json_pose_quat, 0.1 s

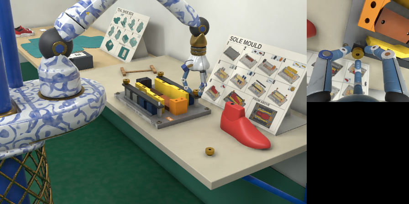R 570 -110 914, -1 0 -100, 18 98 0, 38, tips 0 -27 147, 23 13 147, -24 14 146. Base. Camera -317 -1254 1487, 47 79 -40, 85 -52 -1
{"arm": {"position": [0.570, -0.110, 0.914], "rotation": [0.004, -0.090, -0.996, -0.001], "gripper": 0.038, "thumb": [0.000, -0.027, 0.147], "index": [0.023, 0.013, 0.147], "middle": [-0.024, 0.014, 0.146]}, "base": [0.000, 0.000, 0.000]}

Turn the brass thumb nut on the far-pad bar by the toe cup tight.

{"arm": {"rotation": [0.004, 0.161, -0.987, 0.000], "thumb": [0.000, -0.026, 0.146], "index": [0.024, 0.013, 0.147]}}
